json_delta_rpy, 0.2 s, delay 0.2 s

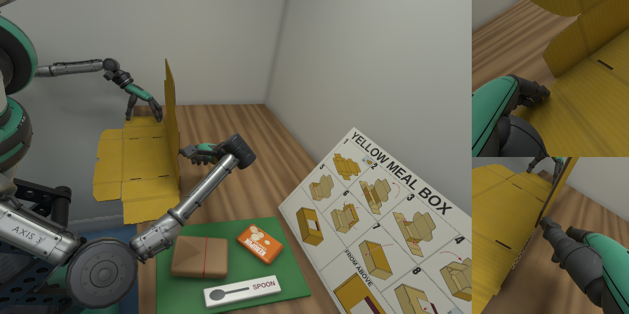R 513 -76 860, -18 18 -97, 7 98 17, 0, tips 64 96 80, 23 81 105, 5 84 111, -13 78 106, -31 69 91. L 425 352 817, -3 -25 -97, -95 32 -5, 96, tips 14 13 122, 21 -106 124, 4 -107 125, -12 -107 121, -28 -104 102. Base. Camera 319 -631 1350, 40 71 -58, 91 -40 13

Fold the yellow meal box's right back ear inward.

{"right": {"position": {"x": 0.4, "y": -15.1, "z": 1.1}, "rotation": {"roll": -0.5, "pitch": -3.4, "yaw": -1.4}}, "left": {"grip": 0.93, "middle": {"middle_x": -0.9, "middle_y": 1.2, "middle_z": 0.1}}}
